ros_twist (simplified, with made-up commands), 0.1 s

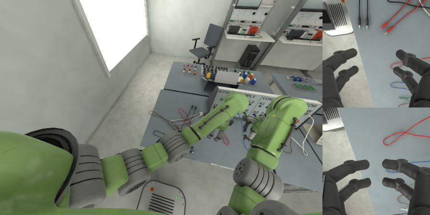R 491 -389 1086, 0 0 -100, 99 -17 0, 20, tips 18 -18 130, 18 18 131, -18 18 131, -18 -17 130. L 468 -200 1086, 0 -1 -100, 99 -17 0, 68, tips 18 42 144, 18 -42 144, -18 -42 144, -18 42 144. Base. Head 14 50. Camera 106 20 1658, 62 16 -77, 25 -97 0

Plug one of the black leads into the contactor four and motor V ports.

right_twist: {linear: {x: 0.001, y: 0.003, z: 0.001}, angular: {x: 0.00, y: 0.00, z: 0.00}}
right_gripper: {position: 0.020}
right_thumb: {thumb_x: 0.000, thumb_y: 0.000, thumb_z: 0.000}
right_index: {index_x: 0.000, index_y: 0.000, index_z: 0.000}
right_middle: {middle_x: 0.000, middle_y: 0.000, middle_z: 0.000}
right_ring: {ring_x: 0.000, ring_y: 0.000, ring_z: 0.000}
left_twist: {linear: {x: 0.001, y: 0.003, z: 0.000}, angular: {x: 0.00, y: 0.00, z: 0.00}}
left_gripper: {position: 0.068}
left_thumb: {thumb_x: 0.000, thumb_y: 0.000, thumb_z: 0.000}
left_index: {index_x: 0.000, index_y: 0.000, index_z: 0.000}
left_middle: {middle_x: 0.000, middle_y: 0.000, middle_z: 0.000}
left_ring: {ring_x: 0.000, ring_y: 0.000, ring_z: 0.000}
cmd_vel: {linear: {x: -0.080, y: 0.125}, angular: {z: 0.05}}
head: {pan: 0.00, tilt: 0.00}
